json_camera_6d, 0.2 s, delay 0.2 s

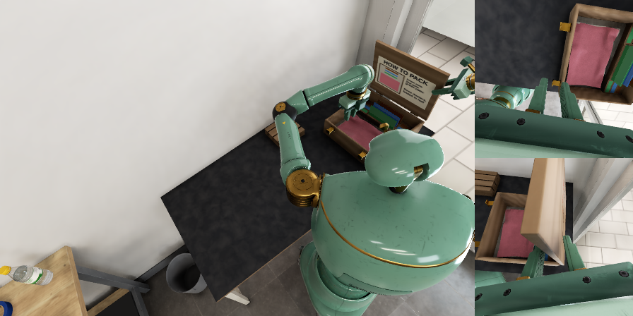R 804 -278 1045, -26 -7 96, 61 -79 10, 31. L 470 -178 1093, 18 53 83, 86 -49 12, 22. Base. Camera 1203, -19 -53 -83
{"right": {"position": [0.804, -0.278, 1.045], "rotation": [-0.752, -0.611, -0.248, 0.607, -0.788, 0.101], "gripper": 0.031}, "left": {"position": [0.470, -0.178, 1.093], "rotation": [-0.470, -0.691, 0.549, 0.863, -0.489, 0.124], "gripper": 0.022}, "base": [0.000, 0.000, 0.000]}

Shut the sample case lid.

{"right": {"position": [0.762, -0.243, 1.051], "rotation": [-0.896, -0.353, -0.271, 0.360, -0.933, 0.026], "gripper": 0.038}, "left": {"position": [0.470, -0.178, 1.093], "rotation": [-0.470, -0.691, 0.549, 0.863, -0.489, 0.124], "gripper": 0.022}, "base": [0.000, 0.000, 0.000]}
